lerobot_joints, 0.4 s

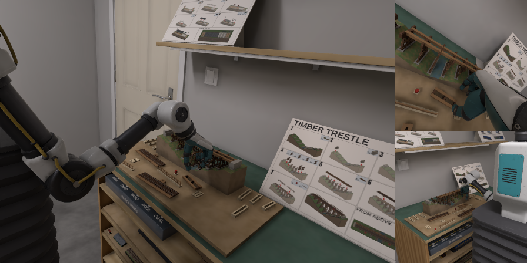R joints 20 6 99 -5 -83 16, 530 -295 94, 0 0 -100, 96 -29 0, 27, tips 15 18 124, 15 76 125, 7 43 74, -10 40 66, -22 40 59. Torso joints 410. Base. Camera -37 -742 462, 74 59 -32, 65 -76 9
{"j1.pos": 19.6, "j2.pos": 6.2, "j3.pos": 99.2, "j4.pos": -4.5, "j5.pos": -82.7, "j6.pos": 16.0, "grip.pos": 28, "thumb_x.pos": 14.9, "thumb_y.pos": 18.0, "thumb_z.pos": 124.1, "index_x.pos": 15.0, "index_y.pos": 75.9, "index_z.pos": 125.1, "middle_x.pos": 6.5, "middle_y.pos": 43.2, "middle_z.pos": 74.0, "ring_x.pos": -9.7, "ring_y.pos": 40.5, "ring_z.pos": 65.6, "little_x.pos": -21.7, "little_y.pos": 39.6, "little_z.pos": 59.2, "t1.pos": 410.3, "forward.pos": 0.0, "left.pos": 0.0, "turn_left.pos": 0.0}

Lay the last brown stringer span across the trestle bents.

{"j1.pos": 16.8, "j2.pos": 6.1, "j3.pos": 94.8, "j4.pos": -5.2, "j5.pos": -75.7, "j6.pos": 17.6, "grip.pos": 28, "thumb_x.pos": 15.0, "thumb_y.pos": 17.4, "thumb_z.pos": 124.1, "index_x.pos": 15.0, "index_y.pos": 75.9, "index_z.pos": 125.1, "middle_x.pos": 6.6, "middle_y.pos": 43.6, "middle_z.pos": 73.5, "ring_x.pos": -9.7, "ring_y.pos": 40.5, "ring_z.pos": 65.7, "little_x.pos": -21.6, "little_y.pos": 39.6, "little_z.pos": 59.3, "t1.pos": 410.3, "forward.pos": 0.0, "left.pos": 0.0, "turn_left.pos": 0.0}
